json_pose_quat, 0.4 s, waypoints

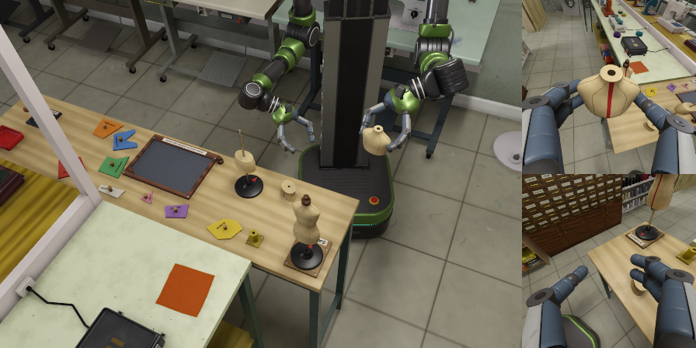R 475 -215 179, 71 49 -50, 57 -82 0, 59, tips 0 -39 145, 12 38 146, -12 37 146. L 683 -16 424, 66 -56 -50, -64 -77 1, 67, tips 0 42 145, 12 -44 147, -12 -41 146. Base. Camera 1534 -205 1338, -62 -9 -78, -5 100 -8
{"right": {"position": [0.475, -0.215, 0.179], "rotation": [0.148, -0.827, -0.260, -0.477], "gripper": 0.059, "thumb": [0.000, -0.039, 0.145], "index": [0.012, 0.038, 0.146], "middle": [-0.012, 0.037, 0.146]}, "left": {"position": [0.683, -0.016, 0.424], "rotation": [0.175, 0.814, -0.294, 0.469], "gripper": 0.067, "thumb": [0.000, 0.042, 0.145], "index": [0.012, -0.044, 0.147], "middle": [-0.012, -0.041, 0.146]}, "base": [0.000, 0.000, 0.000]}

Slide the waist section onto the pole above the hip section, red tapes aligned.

{"right": {"position": [0.548, -0.264, 0.075], "rotation": [0.068, -0.859, -0.113, -0.495], "middle": [-0.012, 0.038, 0.146]}, "left": {"position": [0.683, -0.017, 0.424], "rotation": [0.175, 0.814, -0.295, 0.470], "gripper": 0.053, "thumb": [0.000, 0.024, 0.142], "index": [0.012, -0.028, 0.146], "middle": [-0.012, -0.026, 0.144]}}
